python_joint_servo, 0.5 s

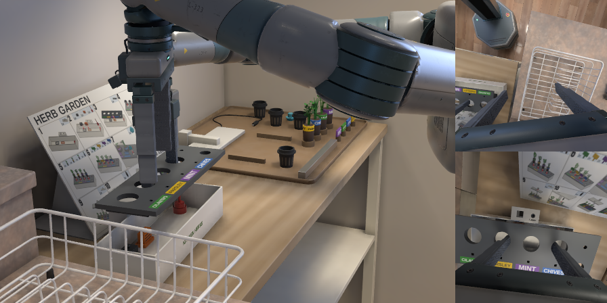R joints 87 10 -81 72 -95 97 78, 690 -2 153, -1 0 -100, -28 -96 0, 109. L joints 113 53 -95 87 103 -104 35, 624 400 331, 0 0 -100, 0 100 0, 128. Torso joints 720. Base. Camera 440 1409 697, 7 -94 -33, -100 -7 -2
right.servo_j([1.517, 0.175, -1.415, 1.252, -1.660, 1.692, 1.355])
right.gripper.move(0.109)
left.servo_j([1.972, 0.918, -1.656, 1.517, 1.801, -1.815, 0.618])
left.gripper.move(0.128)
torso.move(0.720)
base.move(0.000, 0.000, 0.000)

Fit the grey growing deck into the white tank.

right.servo_j([1.481, 0.117, -1.440, 1.182, -1.698, 1.644, 1.332])
right.gripper.move(0.101)
left.servo_j([1.972, 0.919, -1.655, 1.518, 1.802, -1.815, 0.619])
